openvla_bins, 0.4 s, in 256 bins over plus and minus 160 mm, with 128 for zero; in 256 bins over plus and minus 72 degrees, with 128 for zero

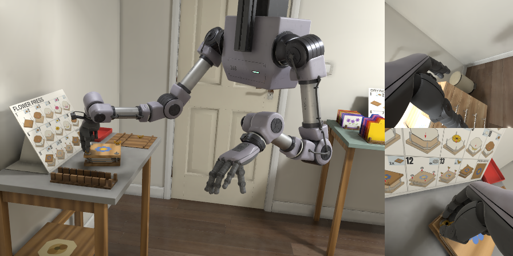R -449 89 1508, 3 99 10, -50 -7 86, 15, tips 15 32 124, 22 61 126, 5 62 125, -11 40 66, -27 37 60. L 96 169 982, -15 99 -1, 83 13 55, 96, tips 15 12 123, 26 -105 124, 5 -106 125, -16 -106 122, -40 -102 103. Base. Camera 606, 6 -96 -28

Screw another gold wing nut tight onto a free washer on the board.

128 122 127 127 146 133 32 128 128 128 128 128 128 128 128 128 128 128 128 128 128 128 128 128 128 128 128 128 255 128 128 128 128 128 128 128 128 128 128 128 128 128 128 128 128 128 128
